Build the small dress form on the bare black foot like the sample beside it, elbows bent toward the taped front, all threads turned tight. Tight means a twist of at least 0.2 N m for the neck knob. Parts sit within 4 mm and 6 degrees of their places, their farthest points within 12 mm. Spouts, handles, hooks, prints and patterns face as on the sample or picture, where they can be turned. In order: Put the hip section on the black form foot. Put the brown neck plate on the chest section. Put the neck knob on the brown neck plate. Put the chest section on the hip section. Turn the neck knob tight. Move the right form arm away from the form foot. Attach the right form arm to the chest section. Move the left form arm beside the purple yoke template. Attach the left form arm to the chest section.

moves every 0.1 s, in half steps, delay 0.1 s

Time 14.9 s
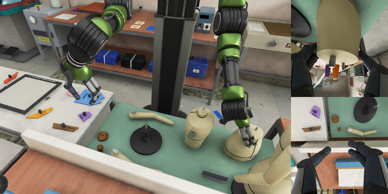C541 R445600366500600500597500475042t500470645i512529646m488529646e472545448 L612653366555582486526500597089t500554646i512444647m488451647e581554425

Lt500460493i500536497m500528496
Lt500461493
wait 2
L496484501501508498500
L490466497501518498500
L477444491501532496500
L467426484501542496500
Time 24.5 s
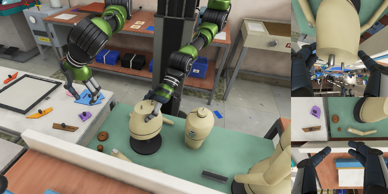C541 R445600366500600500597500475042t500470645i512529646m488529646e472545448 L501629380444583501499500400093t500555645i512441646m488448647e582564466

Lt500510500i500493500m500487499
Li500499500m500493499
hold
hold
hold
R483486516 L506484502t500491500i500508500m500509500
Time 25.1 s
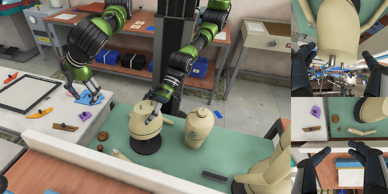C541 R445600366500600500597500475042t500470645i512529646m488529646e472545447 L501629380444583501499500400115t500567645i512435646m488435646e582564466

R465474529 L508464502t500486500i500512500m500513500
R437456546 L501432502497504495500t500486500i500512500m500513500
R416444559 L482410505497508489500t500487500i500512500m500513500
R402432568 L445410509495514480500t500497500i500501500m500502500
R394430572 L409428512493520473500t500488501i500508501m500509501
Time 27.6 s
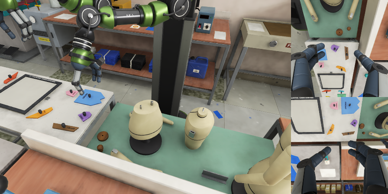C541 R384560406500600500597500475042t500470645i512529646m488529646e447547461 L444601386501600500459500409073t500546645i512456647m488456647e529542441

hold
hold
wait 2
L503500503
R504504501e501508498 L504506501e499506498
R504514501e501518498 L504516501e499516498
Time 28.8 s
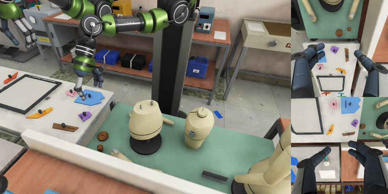C541 R384568406500600500597500475042t500470645i512529646m488529646e447554461 L444609386500600500459500409073t500546645i512456647m488456647e529548441

R503564503e501558502 L503564503e499554498
R502558501e500556500 L504560501e499554498
R502554501e499554498 L504554501e499554498
R502552501e499554498 L504554501e499554498
R504554501e501554498 L502554501e499554498
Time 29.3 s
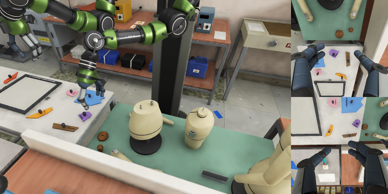C541 R384581406500600500597500475042t500470645i512529646m488529646e447566462 L444621386500600500459500409073t500546645i512456647m488456647e529559441

R504554501e500556500 L502556501e497554497
R504556501e500556500 L502556501e497554497
R504554501e499556498 L504554501e499554498
R501554502e500556500 L503554503e499554498
R501552502e499554498 L503552503e499554498
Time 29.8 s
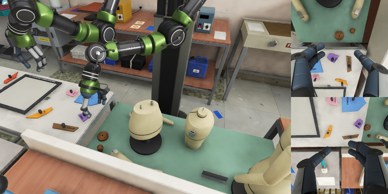C541 R384593406500600500597500475042t500470645i512529646m488529646e447578462 L444633386500600500459500409073t500546645i512456647m488456647e529571441

R501552502e498554499 L501554502e499554498
R504554501e501556498 L502554501e499554498
R504556501e501556498 L502556501e499554498
R504556501e501556498 L502554501e499554498
R504554501e501556498 L504554501e499554498
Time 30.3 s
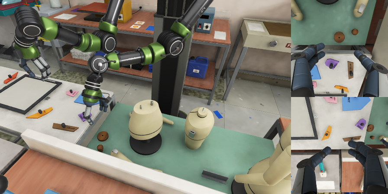C541 R384604406500600500597500475042t500470645i512529646m488529646e447589462 L444645386500600500459500409073t500546645i512456647m488456647e529583441

R502554501e500556500 L504554501e499554498
R502552501e499554498 L504554501e499554498
R502554501e500554500 L502556501e499554498
R501552502e499554498 L501554502e499554498
R503554503e500556500 L501554502e499554498
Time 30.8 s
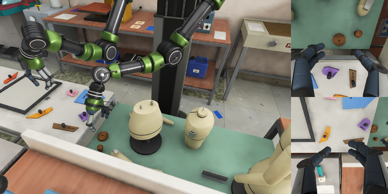C541 R384616406500600500597500475042t500470645i512529646m488529646e447601461 L444657386500600500459500409073t500546645i512456647m488456647e529595441

R503552503e500556500 L501552502e498554499
R504548501e499554498 L502548501e499554498
R502540501e497552495 L502542501e499554498
R502530501e497540495 L502530501e499542498
R502520501e499526498 L504520501e499526498
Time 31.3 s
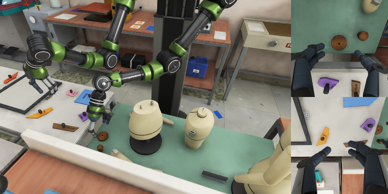C541 R384626406500600500597500475042t500470645i512529646m488529646e447612461 L444667386500600500459500409073t500546645i512456647m488456647e529606441

hold
hold
hold
L501514502
L499530502
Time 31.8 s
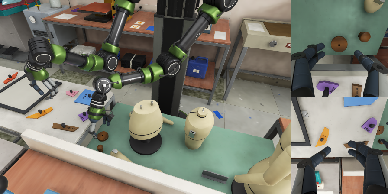C541 R384628406500600500597500475042t500470645i512529646m488529646e447616461 L444669386500600500459500409073t500546645i512456647m488456647e529610441

L499546502499502502500
L499556502
L501554502
L501544502
L501526502
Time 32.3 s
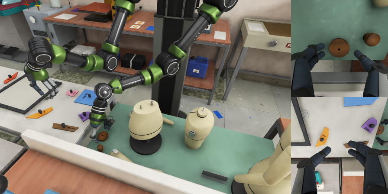C541 R384628406500600500597500475042t500470645i512529646m488529646e447616461 L444679386500600500458500409073t500546645i512456647m488456647e528609440

L501512502500500500500
hold
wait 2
Lt500496500i500504500m500504500
Lt500488500i500512500m500512500
Lt500488500i500512500m500512500
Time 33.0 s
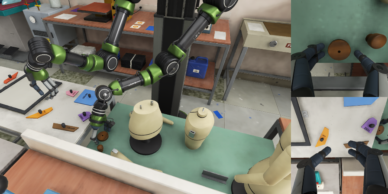C541 R384628406500600500597500475042t500470645i512529646m488529646e447616461 L443681386500600500458500409072t500545645i512456647m488456647e527608440

Lt500496500i500503500m500503500
Lt500485497i500512498m500512498
Lt500474492i500521495m500520495
Lt500469490i500525494m500524494
Lt500475492i500522495m500520495
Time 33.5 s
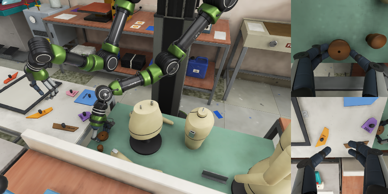C541 R384628406500600500597500475042t500470645i512529646m488529646e447616461 L444681386500600500458500409049t500533645i512466646m488468646e527608440

Lt500478494i500521495m500519496
Lt500482496i500518497m500516497
Lt500484496i500516497m500514497
Lt500485497m500513498
Lt500486497i500514497m500512498
R510500493 L505488497t500487498i500514498m500511498
R525506478 L508468488i500513498
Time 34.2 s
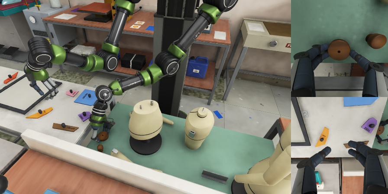C541 R384628406500600500597500475042t500470645i512529646m488529646e447616461 L444681386500600500458500409049t500533645i512466646m488468646e527608440

R548514457 L517444470501494502500t500487498
R570522439501498498500 L527424448505488505500i500512498m500510498
R586530425499498496500 L539410428509480507500t500488497
R598534420 L547404416510478509500m500509498
R603536417499500496500 L556404414510476509500t500488498i500511498
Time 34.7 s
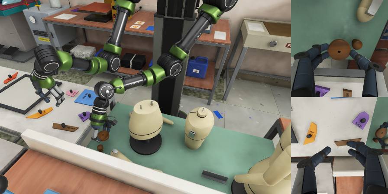C541 R396633395502600500597498475042t500470645i512529646m488529646e451615458 L448669377497600503465501407049t500533645i512466647m488468646e530609437

R607536418 L567404419508476509500
R608534421 L579406427507476506500
R609534423 L589410436507476506500
R611536426 L597412445505478504500
R612542430 L604416451503480503500
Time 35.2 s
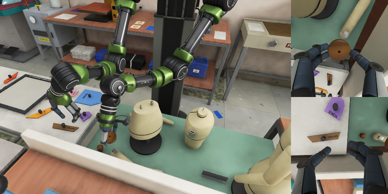C541 R417641378503600500597497475042t500470645i512529646m488529646e459614451 L462650361491599507481505402049t500533645i512466647m488468646e536610430

R611552438499500502500 L608418458502480501500
R607568454499500504500 L612420463502482501500
R598584472 L616422471502482501500
R580598488499500504500 L620428480502482501500
R559598498499500504500 L623434491501482498500
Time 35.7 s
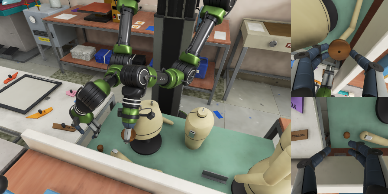C541 R438654367501600500597499475042t500470645i512529646m488529646e469612446 L484633353488599507494507400049t500533645i512466647m488468646e544612425

R537586502 L627438501499484496500
R518562501 L630446512499484496500
R508534502 L631452523499486496500t500489498
L631462535500486494500
L630468548500486494500
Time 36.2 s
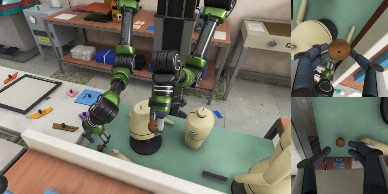C541 R445668367500600500597501475042t500470645i512529646m488529646e472614448 L511621354489599505506506400049t500534645i512466647m488468646e554617425

L627476557498488491500t500488498
L625482565498488491500
L622488568498490491500
L621494570498488491500
L619500571499488489500
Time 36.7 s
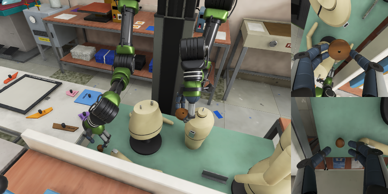C541 R445669367500600500597500475042t500470645i512529646m488529646e472614448 L537617365493600503515504401049t500533645i512466647m488468646e564623432

L617504571499488487500
L603512563499490487500
L579520550499492489500
L551522533498494491500
L526516518
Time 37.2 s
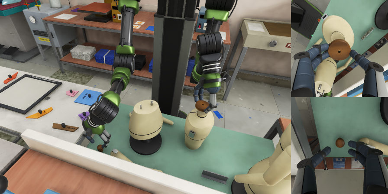C541 R445668367500600500597500475042t500470645i512529646m488529646e472614448 L558619377499600501522501403049t500534645i512466647m488468646e574629445

hold
hold
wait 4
R499498502
R498498501
hold
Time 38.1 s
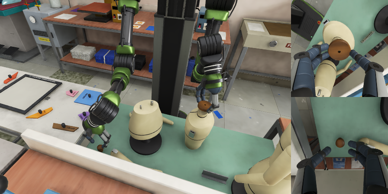C541 R445668367500600500597500475042t500470645i512529646m488529646e472614448 L560621379501600501523501403049t500534645i512466647m488468646e576630448

hold
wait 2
L499502502501500498500
L497506503501500496500
L497510503
L497512503
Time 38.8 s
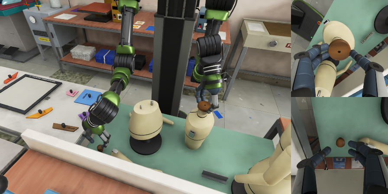C541 R444668367500600500597500475042t500470645i512529646m488529646e472614448 L560621379503600501523501403049t500534645i512466647m488468646e576630448

L499514502
L499514502
L501514502
L501514502
L501514502
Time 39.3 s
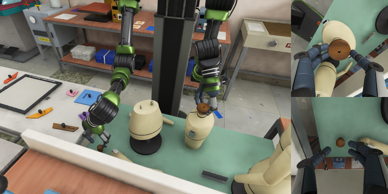C541 R444668367500600500597500475042t500470645i512529646m488529646e472614448 L560625379503600502523501403049t500534645i512466647m488468646e576630451

L499514502
L499512502
hold
hold
hold
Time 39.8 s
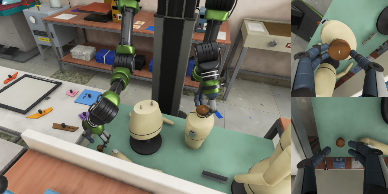C541 R444668367500600500597500475042t500470645i512529646m488529646e472614448 L560627379503600502523501403049t500533645i512466647m488468646e577631453

R501518502 L501502502t500490498i500509498m500507499
R502536501 L501504502t500496500i500504500m500503500
R502552501 Lt500501500i500499500m500499500
R500552500 Lt500502500i500498500m500498500
R500536500 Lt500503500i500497500m500497500
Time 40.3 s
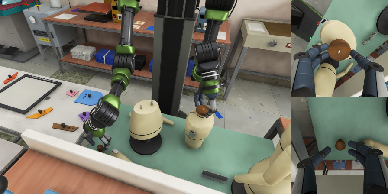C541 R445674367500600500597500475042t500470645i512529646m488529646e472614448 L560627379503600501523501403052t500535645i512465647m488467646e578631453

Lt500504500i500496500m500496500
R499504502498502499500 Lt500508500i500492500m500492500
Li500494500m500492500
hold
L499498502
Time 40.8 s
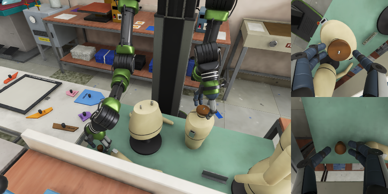C541 R444678366500600500597500474042t500470645i512529646m488529646e472614448 L560628379503600502523501403067t500542645i512458647m488459646e578631454

hold
Rt500503500i500496500m500496500
Rt500511500i500488500m500488500
Rt500511500
Rt500502500i500499500m500499500
Rt500509497i500493498m500493498
Rt500520491i500484494m500484494
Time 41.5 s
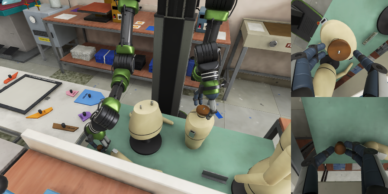C541 R444678366500600500597500474024t500479645i512520647m488520647e472614448 L560628379503600502523501403069t500543645i512457647m488457646e578631453

Rt500531484i500474490m500474490
Rt500530484i500474489m500475489
Rt500528485
hold
hold
R507476498500490500500 L500484500496496507500t500508500i500492500m500492500
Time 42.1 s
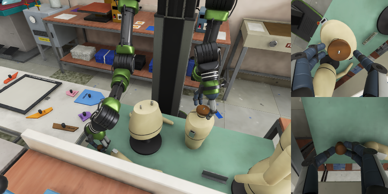C541 R444678366500600500597500474017t500483643i512518646m488518646e472614448 L560628379503600502523501403069t500543645i512457647m488457646e578631453

R516454494501480498500 L501470496492492514500t500517500i500484500m500484500
R535434485501468498500 L502460486485486523500t500523500i500477500m500478500
R554426480501458498500 L502462478482482528500t500525500i500476500m500475500
R573424471501452498500 L502470470478480533500
R582424467501450498500 L502478465476478535500i500491500
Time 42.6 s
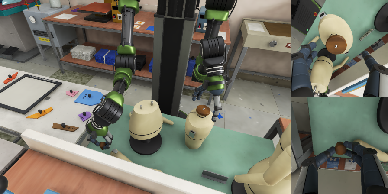C541 R450668364501600500600499492017t500483643i512518646m488518646e474614449 L560622376491599494531497405121t500570646i512432647m488431647e578631452

R589426465501450498500 L500486463476478535500i500497500
R588428467501452498500 L500488463476478535500
R588430469501452498500 L500490463476480535500
R587430473501452498500 L501488461475480537500
R586430477501450496500 L499490460475480537500
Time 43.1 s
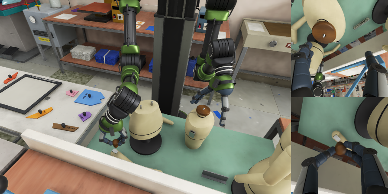C541 R468653356502600501596498527017t500483643i512518646m488518646e481613446 L559619367469591474547491412126t500575645i512426647m488426647e581631456

R587432481501450496500 L499488460475478537500
R584430482501450498500 L499490460476478535500
R584430484501450498500 L499490460476478535500
R583432486501450498500 L500492463476480535500
R580434488501452498500 L500492465476480535500
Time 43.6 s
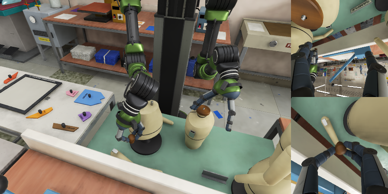C541 R486639352502600503580496559017t500483643i512518646m488518646e487610443 L559617358453575454562491422126t500575645i512426647m488426647e583632462

R580436490501452498500 L500492465474480534500
R577438493501452498500 L502494465474478534500
R576440495501450498500t500527487m500475489 L502496465474478534500
R576444497501450498500 L501498467476478533500
R576444497501450498500 L501498469477480529500
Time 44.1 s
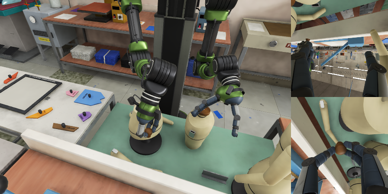C541 R502626350502600504555495583017t500483643i512518646m488517646e493605439 L559615350445553435575495433126t500575645i512426647m488426647e584632470

R575446499501450498500 L500498471480484526500
R577446501501450498500 L499500481487488517500
R578446504501452498500
R574452504501458498500
R561458505501468498500
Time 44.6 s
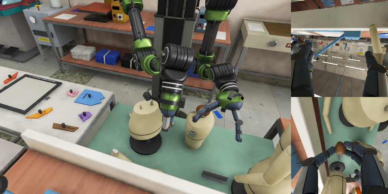C541 R518616349501600506523494597017t500483643i512518646m488517646e499601436 L559615344446538425581500441126t500575645i512426647m488426647e584632474

R540474505500480500500
hold
hold
hold
R499498504501500498500
hold
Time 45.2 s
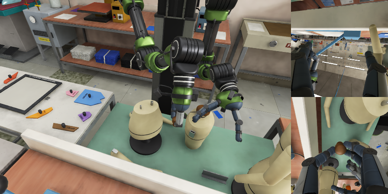C541 R525611349500600506511494599017t500483643i512518646m488517646e503598435 L559615344446538425581500441126t500575645i512426647m488426647e584632474

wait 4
R497498503
L497496503
hold
Ri500474488
hold
hold
B497501500
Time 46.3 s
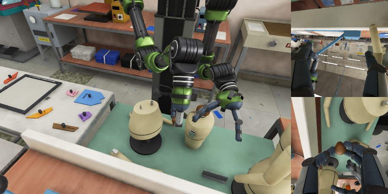C541 R525611349501600506511494599017t500483643i512518646m488517646e503598435 L559615345446538425581500441126t500575645i512426647m488426647e584632474

B489505500
B476511500
L504496507 B463517500
B452521500
R506494508 B445525499
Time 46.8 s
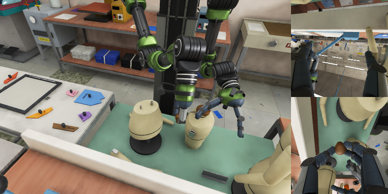C541 R531612356501600507511493599017t500483643i512518646m488517646e509598442 L564615351446538425581500441126t500575645i512426647m488426647e591632481

B441527499
B441527499
B443525500
B449523500
B457519500
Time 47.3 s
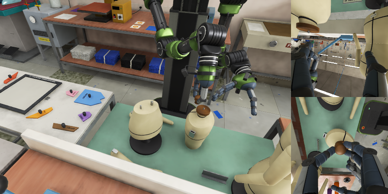C541 R554611380501600506511494599017t500483643i512518646m488517646e531598465 L587615375445538425581500441126t500575645i512426647m488426647e613632504

B467515500
B479509500
B491504500
hold
hold
